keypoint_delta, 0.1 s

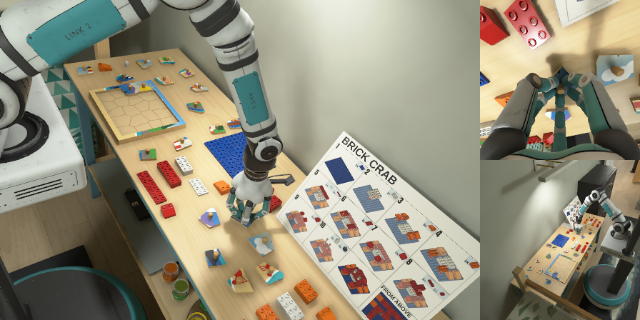R 140 765 640, 0 100 0, -67 0 -74, 21, tips 0 -17 146, 19 -6 146, 13 17 146, -10 14 147, -15 -5 147. Base. Camera 792, 11 67 74, 99 -16 0

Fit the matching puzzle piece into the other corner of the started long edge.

R500500500494501493506501506t500505500i496501500m497496500r503496500l504501499
